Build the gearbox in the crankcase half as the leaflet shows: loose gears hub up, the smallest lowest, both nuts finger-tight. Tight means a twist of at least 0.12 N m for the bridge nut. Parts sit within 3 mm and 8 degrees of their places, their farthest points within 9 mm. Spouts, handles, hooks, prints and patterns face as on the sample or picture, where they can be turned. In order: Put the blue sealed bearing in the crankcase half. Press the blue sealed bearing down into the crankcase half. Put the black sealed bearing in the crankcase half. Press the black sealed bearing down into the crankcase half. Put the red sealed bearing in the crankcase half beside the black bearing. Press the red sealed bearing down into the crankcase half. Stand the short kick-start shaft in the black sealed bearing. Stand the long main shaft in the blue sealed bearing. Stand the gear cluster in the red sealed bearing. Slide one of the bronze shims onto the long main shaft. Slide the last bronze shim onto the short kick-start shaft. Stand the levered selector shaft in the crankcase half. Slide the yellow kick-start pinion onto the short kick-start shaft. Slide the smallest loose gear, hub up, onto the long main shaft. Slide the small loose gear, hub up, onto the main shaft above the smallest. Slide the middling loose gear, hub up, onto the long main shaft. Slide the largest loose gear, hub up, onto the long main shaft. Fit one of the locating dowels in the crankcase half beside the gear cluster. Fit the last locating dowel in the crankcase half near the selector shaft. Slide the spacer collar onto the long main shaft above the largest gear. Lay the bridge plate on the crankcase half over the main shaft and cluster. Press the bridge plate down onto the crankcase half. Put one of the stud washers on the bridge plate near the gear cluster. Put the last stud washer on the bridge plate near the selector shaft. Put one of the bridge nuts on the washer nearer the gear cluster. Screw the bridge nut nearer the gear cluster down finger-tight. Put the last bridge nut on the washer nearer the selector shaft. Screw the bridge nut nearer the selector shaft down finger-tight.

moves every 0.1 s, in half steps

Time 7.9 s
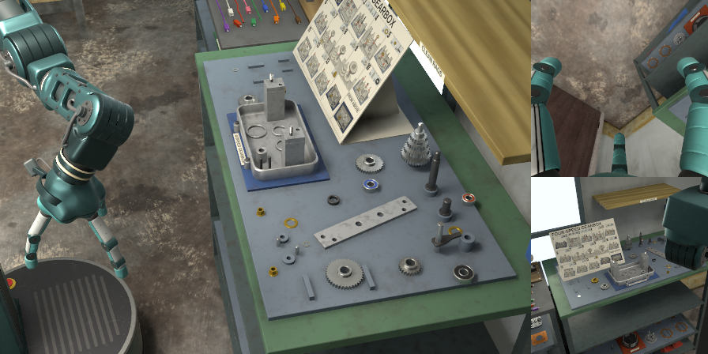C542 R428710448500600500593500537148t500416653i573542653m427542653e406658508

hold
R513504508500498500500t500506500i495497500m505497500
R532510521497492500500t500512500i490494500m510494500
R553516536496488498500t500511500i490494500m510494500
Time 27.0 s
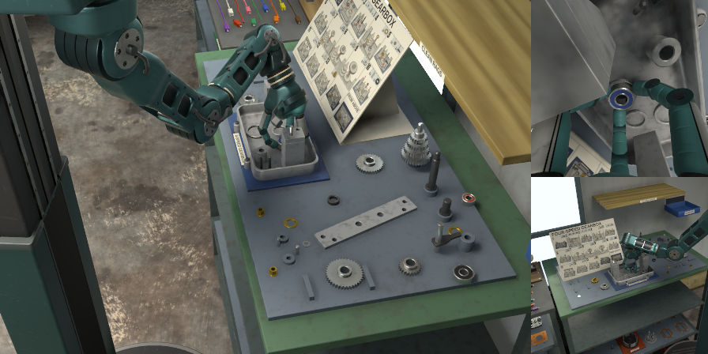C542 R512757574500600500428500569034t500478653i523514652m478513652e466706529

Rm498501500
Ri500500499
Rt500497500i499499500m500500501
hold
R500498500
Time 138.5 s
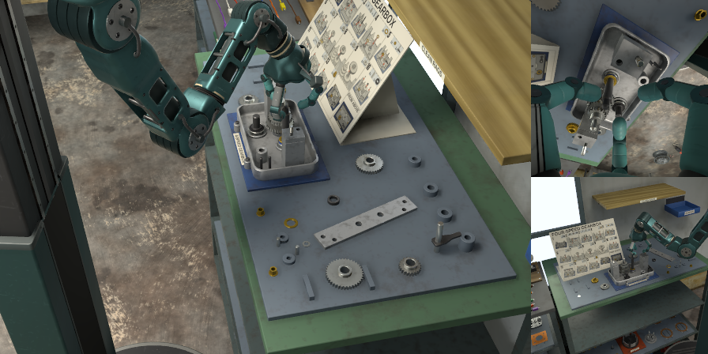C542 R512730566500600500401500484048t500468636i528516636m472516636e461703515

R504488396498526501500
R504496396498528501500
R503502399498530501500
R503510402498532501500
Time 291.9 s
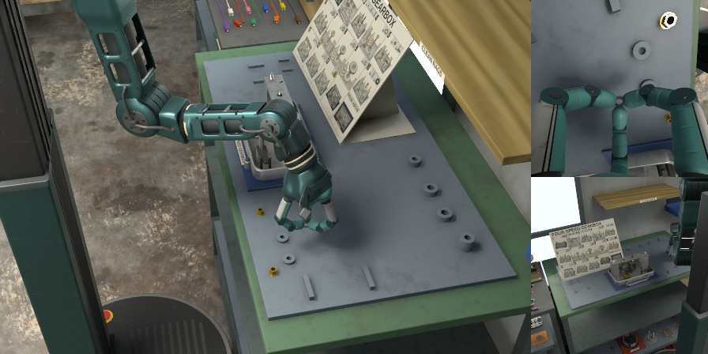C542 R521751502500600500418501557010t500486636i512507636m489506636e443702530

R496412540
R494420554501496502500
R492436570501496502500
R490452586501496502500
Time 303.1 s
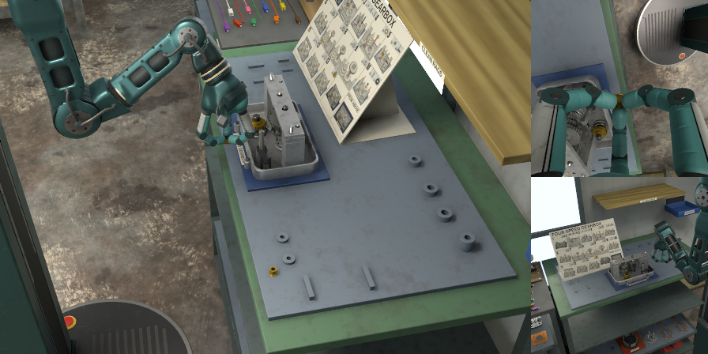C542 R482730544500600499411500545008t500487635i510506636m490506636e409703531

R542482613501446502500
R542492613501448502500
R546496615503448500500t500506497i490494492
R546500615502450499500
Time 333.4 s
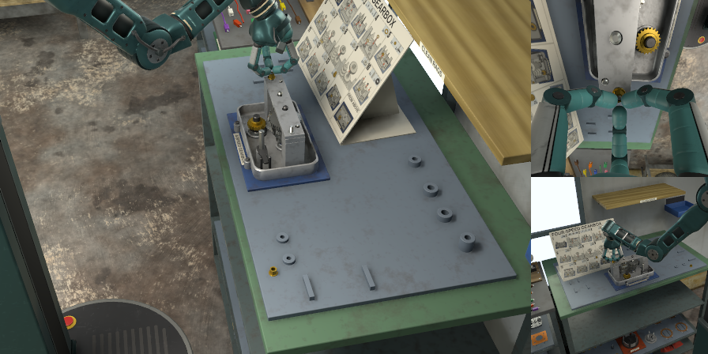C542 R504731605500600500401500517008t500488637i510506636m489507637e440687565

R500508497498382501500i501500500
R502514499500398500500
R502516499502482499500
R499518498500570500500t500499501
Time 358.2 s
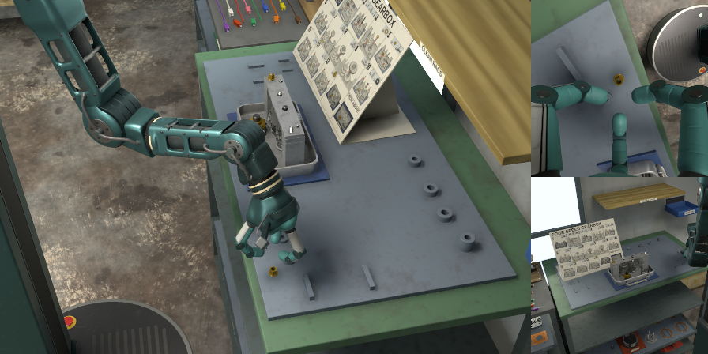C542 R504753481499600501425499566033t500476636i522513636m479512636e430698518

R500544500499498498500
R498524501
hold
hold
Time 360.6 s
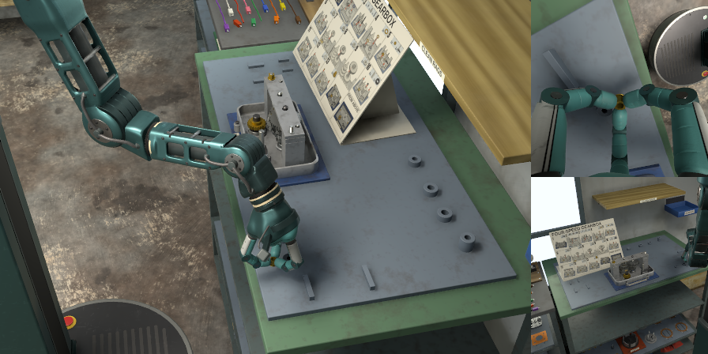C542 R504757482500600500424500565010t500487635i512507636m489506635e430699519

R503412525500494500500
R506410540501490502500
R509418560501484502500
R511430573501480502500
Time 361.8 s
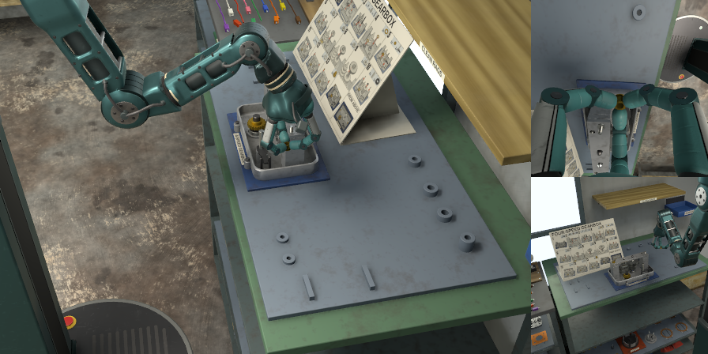C542 R512728534500600500403500523010t500487635i512507636m489506635e435697532

R514500591500476500500
R511502581500480500500
R508506559503486500500
R505508538503492500500
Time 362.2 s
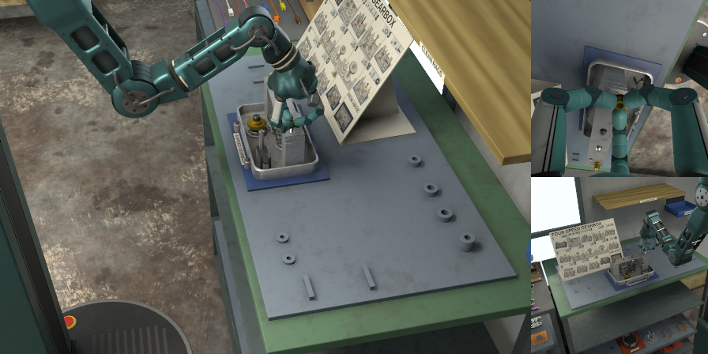C542 R514729551500600500400500508010t500487635i512507636m489506635e438696538

R503506518502496499500
hold
hold
hold
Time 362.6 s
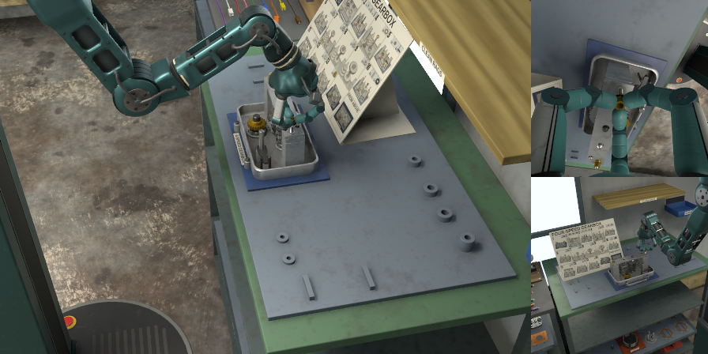C542 R515729554500600500400500506010t500487635i512507636m489506635e438696538

hold
R498504501
R497510502
R498514501
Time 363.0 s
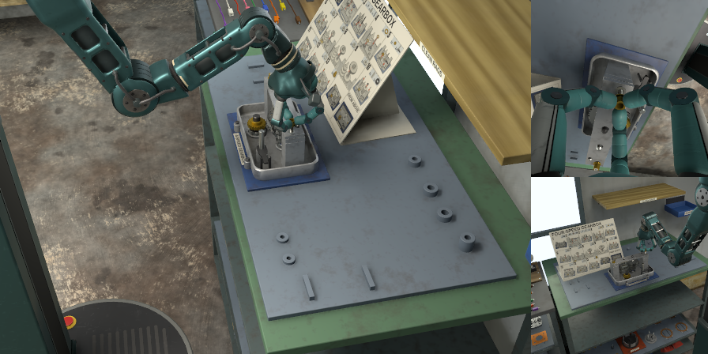C542 R514731554500600500400500506010t500487635i512507636m489506635e437696538

R500514500
R500512500
R500512500
R500512500
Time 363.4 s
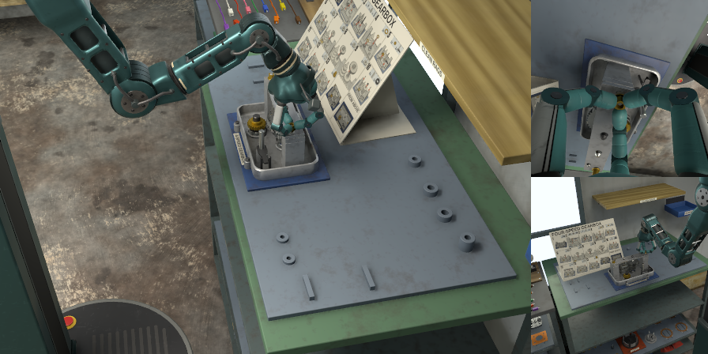C542 R514733554500600500400500506010t500487635i512507636m489506635e436696538

R500512500
R498512501
R498514501
hold
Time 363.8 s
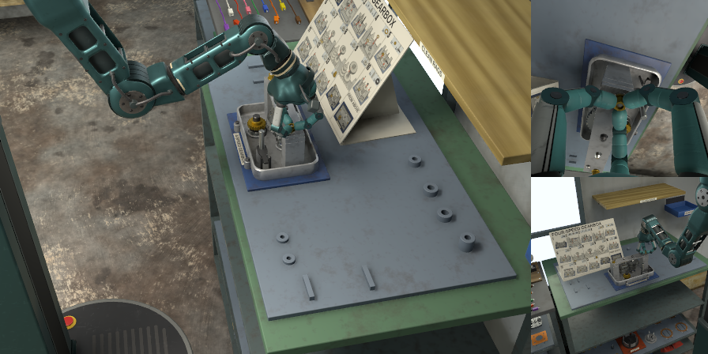C542 R514734554501600500400501506010t500487635i512507635m489506635e436697538

hold
hold
R498512501500542503500
R498512501500584503500
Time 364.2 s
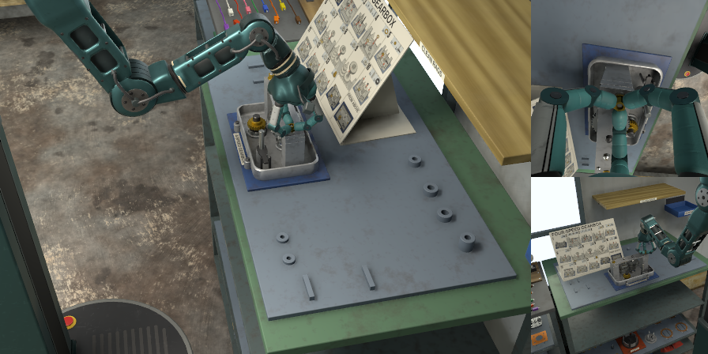C542 R514734554500600500404500527010t500487635i512507635m489506635e437696539

R498512501500598503500
R498512501500600503500
R498512501498600501500
R498510501498600501500
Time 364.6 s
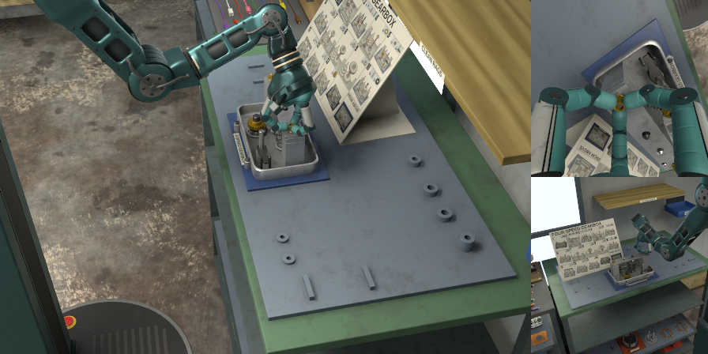C542 R514734554500600500440500580010t500487635i512507634m489506635e444692545

R498510501501600502500
R498510501500592503500
R498510501498558501500
R498510501498522501500
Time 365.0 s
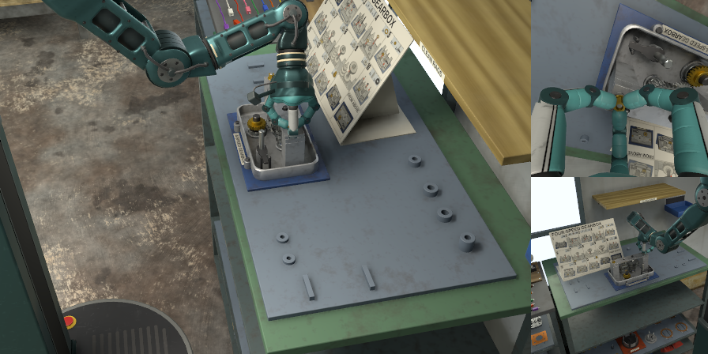C542 R515735554501600500497500600010t500487635i512507634m489506635e453686548

hold
hold
R498504501500492503500t500505498i493495496m507496496
R498500501500478503500t500502499i497498499m502499499
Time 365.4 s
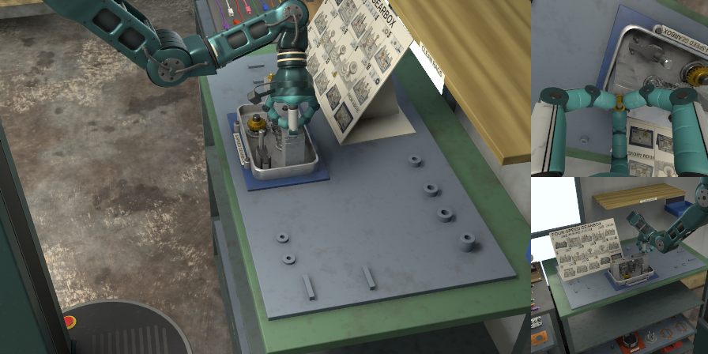C542 R515734554500600500497500600010t500487635i512507635m489506635e453685548

R498496501501448502500t500499500i501500500m499500500
R498494501502420499500t500498500i501501500
R498492501500408500500m499501500
R498492501500406500500
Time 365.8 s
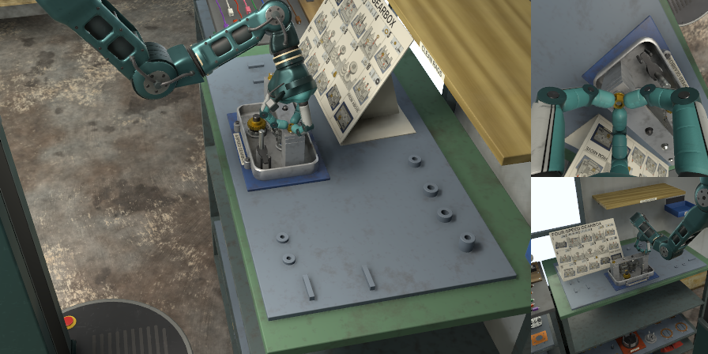C542 R514733554499600500447500585012t500485635i513507635m488507635e445691546

R499494498500406500500
R499494498500408500500t500500499
R500494500502408499500m499501500
R500494500502412499500t500499501i501501501m498501501
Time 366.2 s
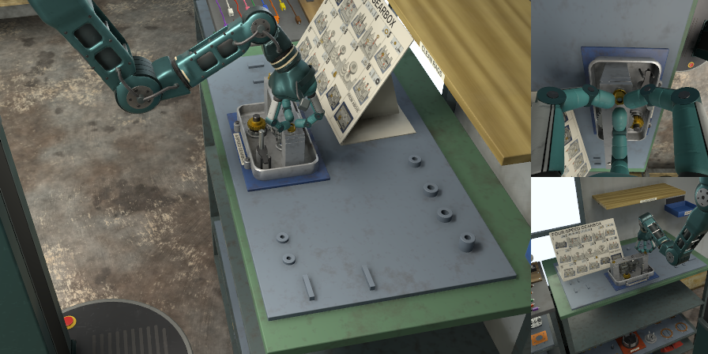C542 R514732554499600500402499521013t500485634i513507635m488507635e438695540

R500496497499446498500
R500498497499482498500i502501501m498501501
Rt500499501
Ri501501501
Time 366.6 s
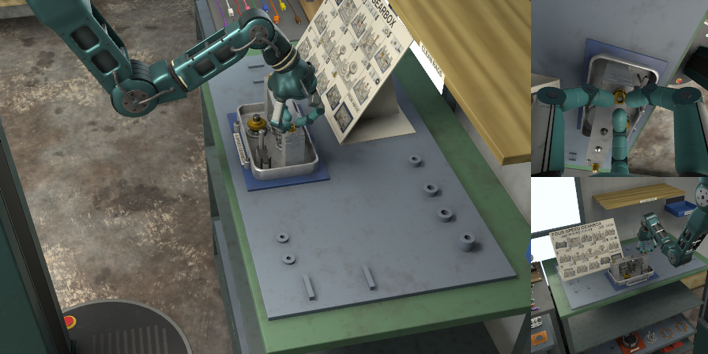C542 R514731554500600500400500505016t500484636i514508636m486508636e437696538

hold
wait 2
R497502500
hold
hold
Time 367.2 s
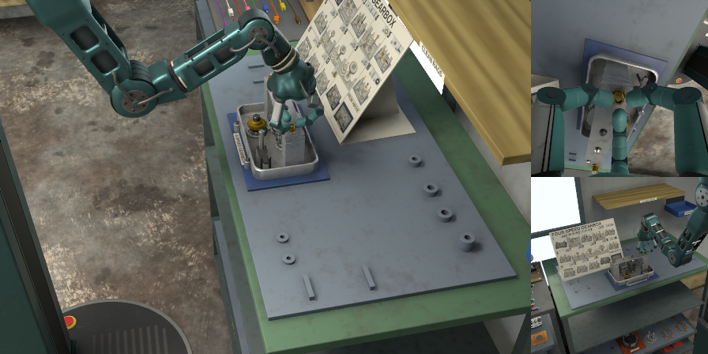C542 R514732554500600500400500506017t500483636i515509636m485508636e436696538

hold
R502494499t500504500i496498500m504498500
R503488498t500502499i497498499m503499499
Rt500502500i498499500m501499500
Ri499499499m501499499
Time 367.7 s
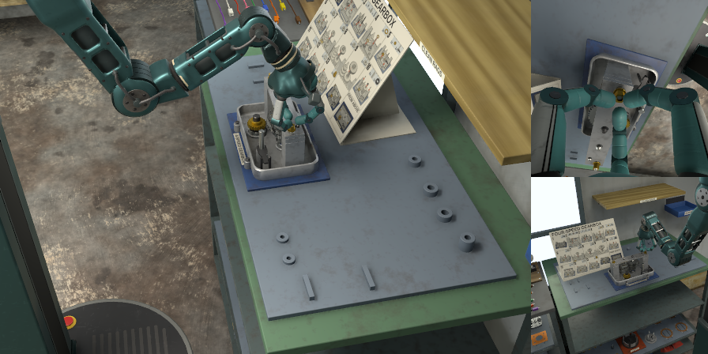C542 R514730554500600500400500506012t500486636i512507636m488507636e437696538

R499502498t500504498i495497497m505497497
R499504498t500499500i499500500m500500501
R500510500t500503498i496498498m504498498
R500514500500508500500t500500501i501501502m499501502
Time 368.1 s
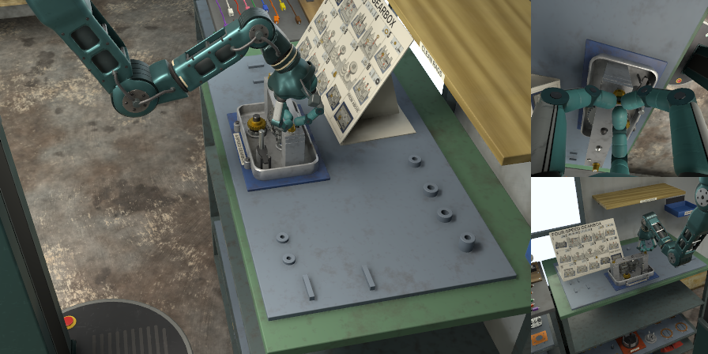C542 R514731553500600500400500506007t500487635i510506635m490506635e437696538

R498516501501548502500t500502499i498499499m502499499
R500516503501592502500t500504498i494497496m506497496
R500516503498614501500t500503499i496498498m504498498
R501512502498618501500t500501501
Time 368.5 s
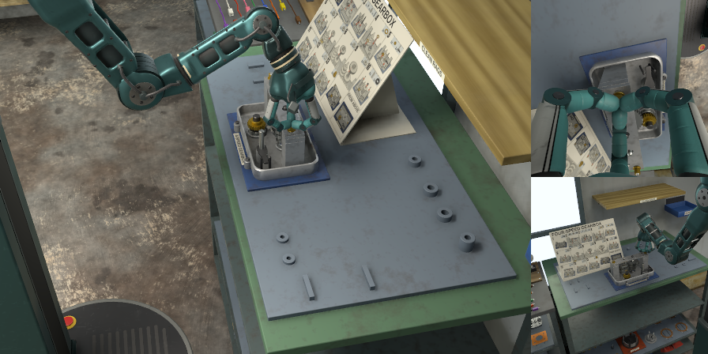C542 R514732554500600501419500559002t500491633i508504633m492505633e441694543

R503506500498618501500t500501501i497498499
R503498500498604501500
R503492500498522501500
R500488500498432501500t500500501i499499500m502499500
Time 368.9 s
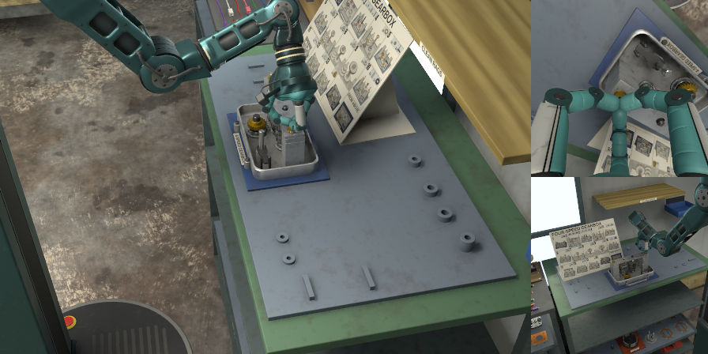C542 R515732554500600500465500594000t500491634i507504633m492504634e448689547

R494490499500390500500t500497503i504502503m497502503
R495494496500388500500t500497502
R498498497500428500500
hold
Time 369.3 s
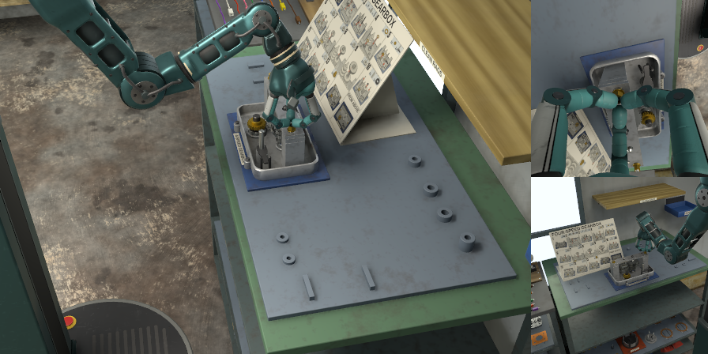C542 R514730553500600500412500548007t500488636i510506636m490506636e440694542

hold
hold
hold
hold
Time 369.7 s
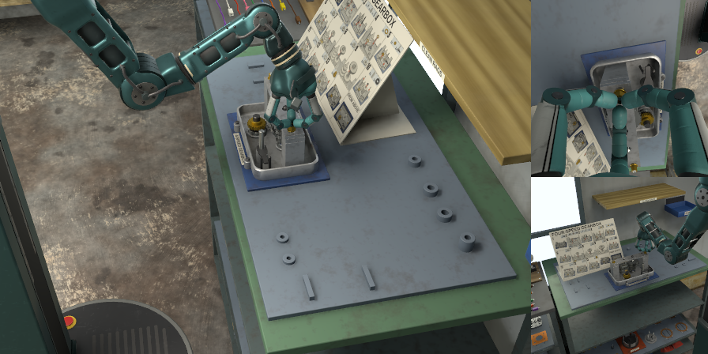C542 R514731554499600500411500547007t500488636i510506636m490506637e440694542

hold
R499500498
hold
R500500500
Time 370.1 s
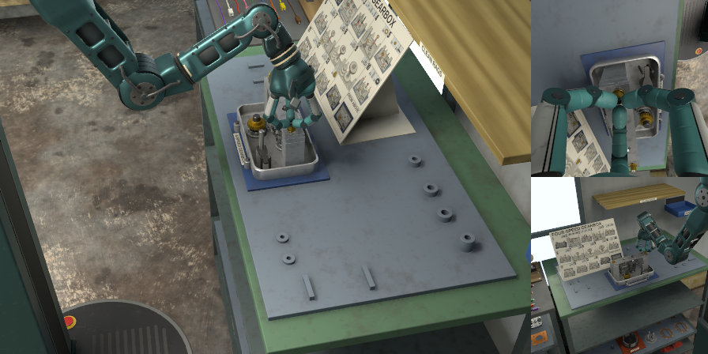C542 R514731553499600500412500547007t500488636i510506636m490506637e440694542

hold
hold
R498500501500456500500
R500500500500420500500
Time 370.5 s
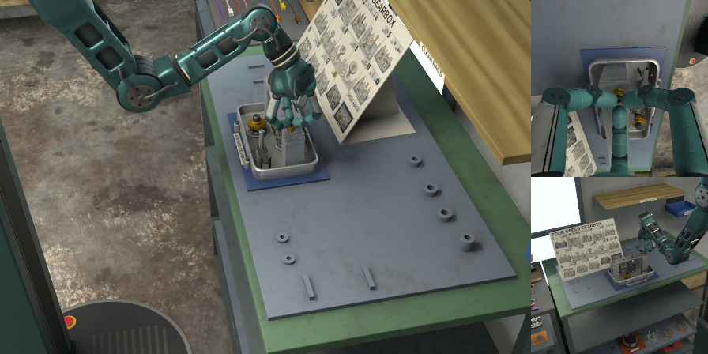C542 R514731554499600500406499535008t500488636i510506636m490506637e439695541

R502506499502442499500
R502512499502486499500
R498518501500546500500
R500518503498594501500
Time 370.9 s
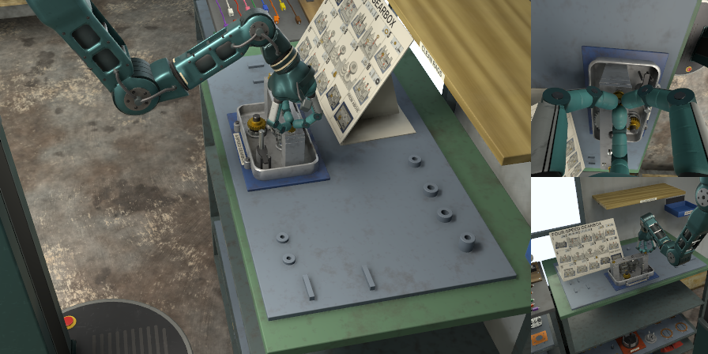C542 R514732553500600500406500533006t500489634i510506636m491505635e438696539

R500516503498614501500t500499502
R501514502498618501500t500498503
R503508500500620503500m497501503
R502500499498604501500t500497504m497502504
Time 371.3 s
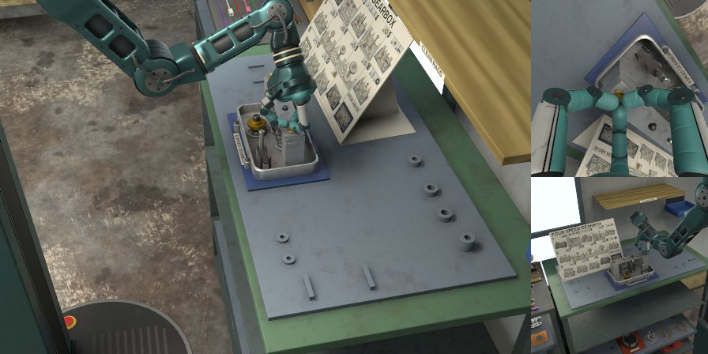C542 R514732554500600501464499593006t500489634i511506637m491505635e447690546

R502494499498522501500
R500490500498434501500t500497504m497502503
R497492500500392500500
R496496498500382500500t500499501m500500499
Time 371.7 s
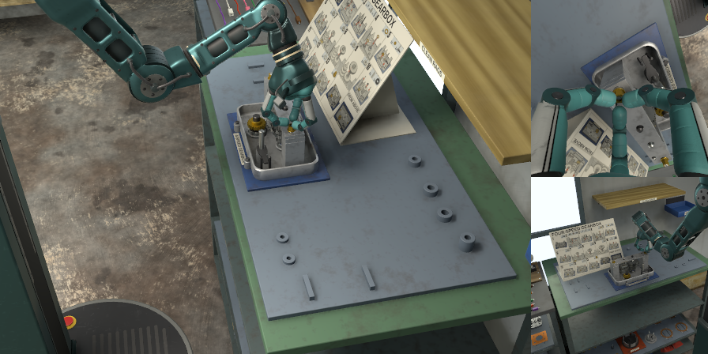C542 R514731554499600500433499574010t500486638i511506637m488507638e444692544

R498504497500384500500t500501499
R500512497502400499500t500501498m501499499
R502516499500482497500t500501498
R500518500500570500500
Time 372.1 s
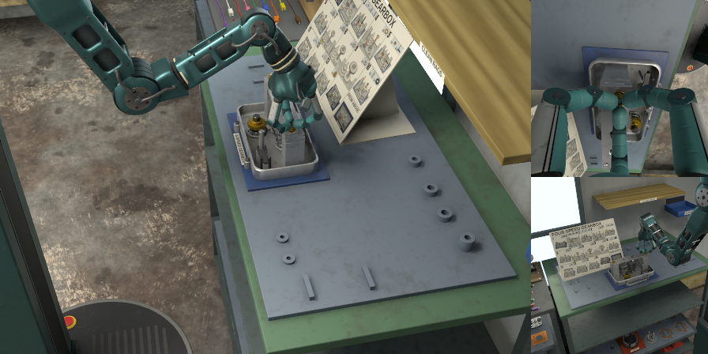C542 R514732554500600500406500534008t500489634i511506637m488507637e438696540

R498516501500610503500
R498512501498618501500t500498503
R500506500497620502500m501499500
R500500500497606502500t500498504
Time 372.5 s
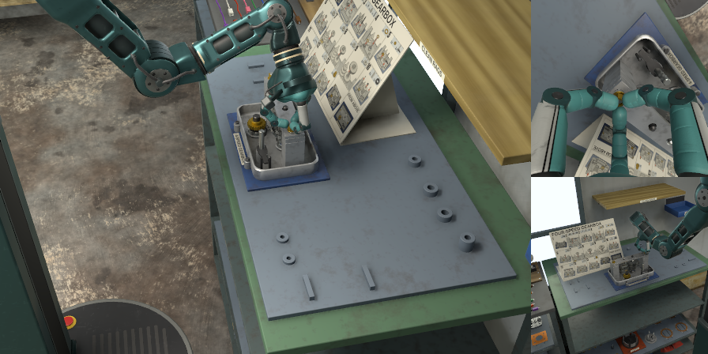C542 R514732554500600501464499593008t500489634i511506637m489506637e447690546

R500492500498524501500t500497505
R499488498498434501500
R496490498500392500500
R495496496500384500500
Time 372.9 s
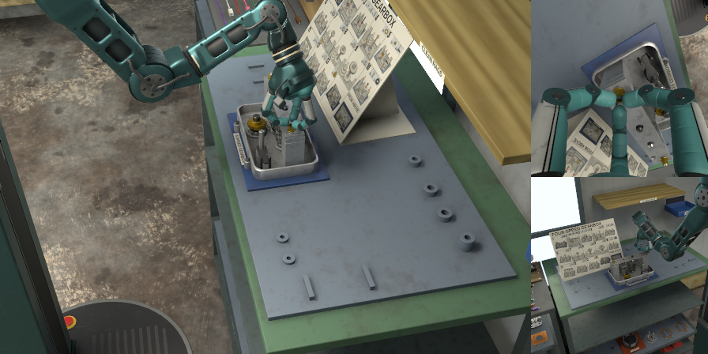C542 R514731554499600501425499566009t500486639i511506637m490506637e444692544

R498506497500384500500t500501499
R500514497500400500500t500501498
R502516499499482498500t500501498
R500518500500570500500
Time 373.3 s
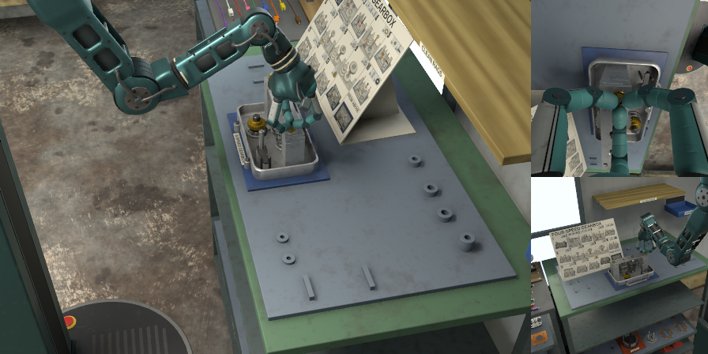C542 R514732554500600500406500534006t500489635i511506637m491505635e438696540

R500516503501610502500
R498514501498620501500m498501503
R500508500497622502500t500498503
R502500499497604502500t500497504m496502504
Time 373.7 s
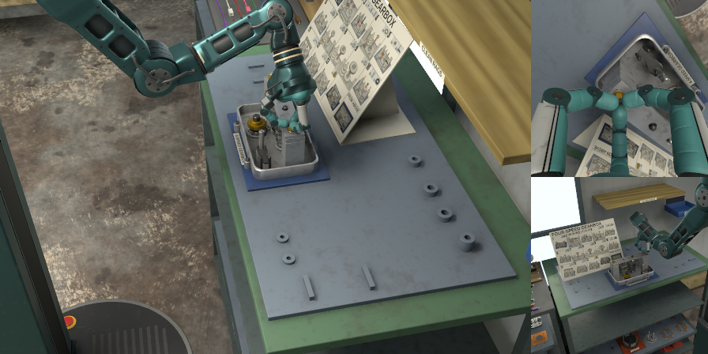C542 R514732554500600501464499593006t500489634i511506637m491505635e447690546

R500494500498522501500
R497490500498434501500t500497504
R496490498498392501500
R496496495500384500500t500499501m501500499
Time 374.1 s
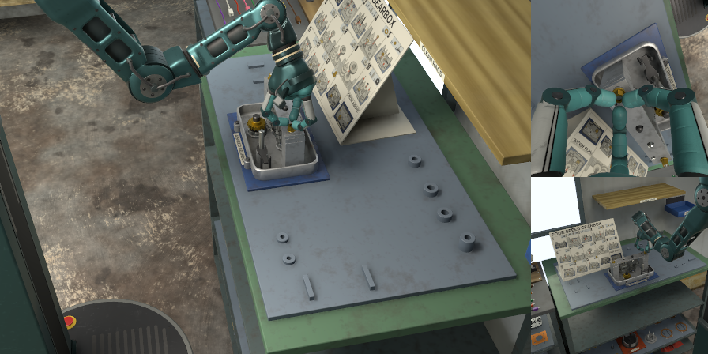C542 R514731554499600500425499566010t500486638i511506637m488507638e444692544

R498506497500384500500t500501499
R500512497499400498500t500501498
R502516499500482500500
R501518502501570502500
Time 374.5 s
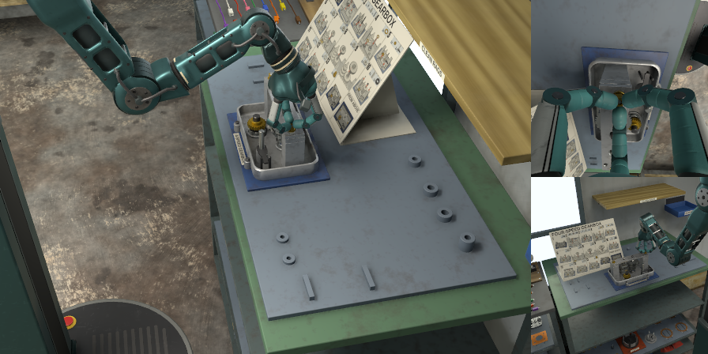C542 R514732554499600500406499534008t500489634i511506637m489507637e438696540

R500516503498610501500
R498512501498620501500
R498506501498622501500t500498504m501499500
R500498500497606502500
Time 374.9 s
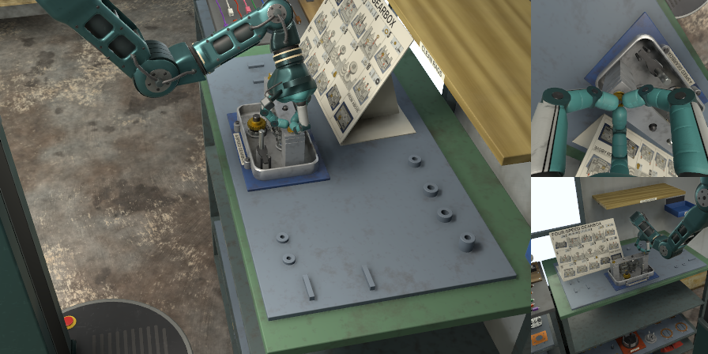C542 R514732554500600501464499593008t500489634i511506637m489507637e447690546

R500492500497522502500t500497505
R498488501498434501500
R496490498500392500500t500497503
R495496496500384500500t500499501
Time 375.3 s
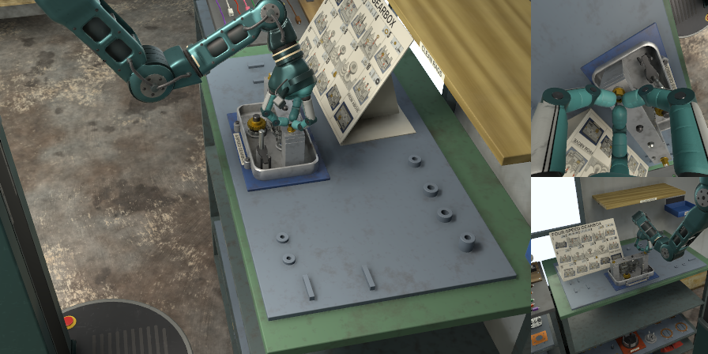C542 R514731554499600500425499566009t500486639i511506637m490506637e444692544

R498506497500384500500t500501499
R502514499502398499500t500502498
R503516498502480499500
R500518500500570500500
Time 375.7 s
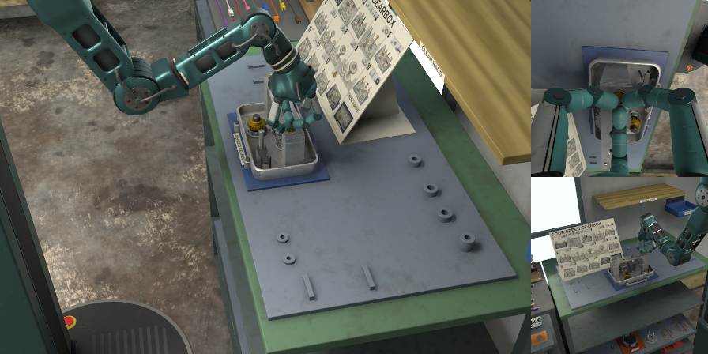C542 R514732554500600501406500533006t500489635i511506637m490506635e438696540

R498516501498612501500m499501501
R498514501497620502500t500498502
R500508500498622504500t500497503
R500500500498606501500m497502503
